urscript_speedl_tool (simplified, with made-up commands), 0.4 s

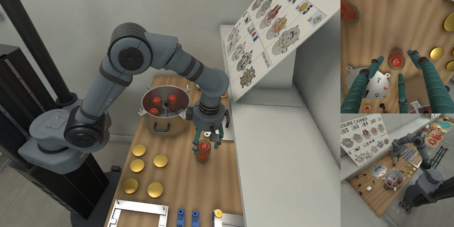R 106 611 424, 0 100 1, -67 0 -74, 82. Base. Camera 712, -3 72 70, 100 4 0

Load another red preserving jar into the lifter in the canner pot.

speedl(in_tool([-0.001, 0.000, 0.005, -0.01, 0.00, -0.01]), a=5)
rq_move(170)
set_base([0.000, 0.000, 0.000])
